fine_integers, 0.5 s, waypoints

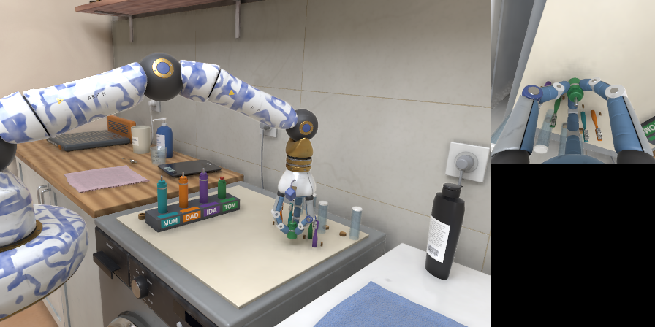R 633 -231 57, -1 0 -100, 0 100 0, 17, tips 0 -14 145, 17 10 146, -15 8 146. Base. Camera -28 -754 441, 66 70 -26, 73 -68 3
63336,-23069,5678,59,-31292,11,1737,0,-1358,14502,1673,956,14557,-1498,847,14617,0,0,0

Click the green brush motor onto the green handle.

64381,-5005,12949,-884,-31240,-337,2650,0,1428,12565,-2127,-1044,11357,2403,-1153,11216,-7,16,2
